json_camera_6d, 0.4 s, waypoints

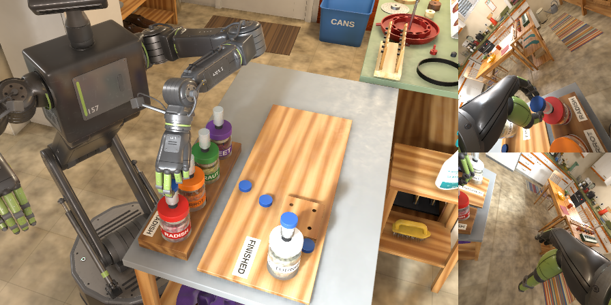R -443 111 930, 0 73 68, 65 51 -56, 96, tips 15 -12 123, 21 106 124, 4 106 125, -13 107 122, -28 104 102. L -141 75 1066, 1 73 68, 17 -67 72, 32, tips 15 -24 124, 24 -72 125, 6 -70 125, -10 -43 56, -22 -42 51. Base. Camera 991, 0 -74 -68
{"right": {"position": [-0.443, 0.111, 0.930], "rotation": [0.756, -0.447, 0.479, 0.655, 0.512, -0.556], "gripper": 0.096, "thumb": [0.015, -0.012, 0.123], "index": [0.021, 0.106, 0.124], "middle": [0.004, 0.106, 0.125], "ring": [-0.013, 0.107, 0.122], "little": [-0.028, 0.104, 0.102]}, "left": {"position": [-0.141, 0.075, 1.066], "rotation": [-0.986, -0.109, 0.128, 0.168, -0.670, 0.723], "gripper": 0.032, "thumb": [0.015, -0.024, 0.124], "index": [0.024, -0.072, 0.125], "middle": [0.006, -0.070, 0.125], "ring": [-0.010, -0.043, 0.056], "little": [-0.022, -0.042, 0.051]}, "base": [0.000, 0.000, 0.000]}

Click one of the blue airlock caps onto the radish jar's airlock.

{"right": {"position": [-0.443, 0.111, 0.930], "rotation": [0.756, -0.447, 0.479, 0.655, 0.511, -0.557], "gripper": 0.096, "thumb": [0.015, -0.012, 0.123], "index": [0.021, 0.106, 0.124], "middle": [0.004, 0.106, 0.125], "ring": [-0.013, 0.107, 0.122], "little": [-0.028, 0.104, 0.102]}, "left": {"position": [-0.140, 0.078, 1.068], "rotation": [-0.986, -0.108, 0.127, 0.167, -0.669, 0.724], "gripper": 0.018, "thumb": [0.016, -0.036, 0.121], "index": [0.023, -0.063, 0.123], "middle": [0.006, -0.065, 0.123], "ring": [-0.011, -0.044, 0.055], "little": [-0.022, -0.042, 0.051]}, "base": [0.000, 0.000, 0.000]}
